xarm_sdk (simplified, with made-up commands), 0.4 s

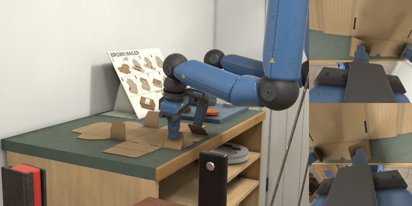R 430 -84 43, 15 25 -96, -1 -97 -25, 0. L 432 90 44, 15 -25 -96, -2 -97 25, 0. Base. Camera -188 1291 371, 49 -86 -17, -87 -50 1
right.set_servo_cartesian([430.3, -84.1, 42.8, -165.4, -8.2, -2.7])
right.set_gripper_position(0)
left.set_servo_cartesian([431.8, 90.4, 43.6, 165.4, -8.5, 1.3])
left.set_gripper_position(0)
base.move(0.0, 0.0, 0.0)

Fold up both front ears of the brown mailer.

right.set_servo_cartesian([432.7, -70.5, 14.5, -160.3, 0.0, -0.3])
left.set_servo_cartesian([432.8, 77.0, 15.7, 159.8, 0.0, -0.7])
base.move(-0.1, 0.0, 0.0)
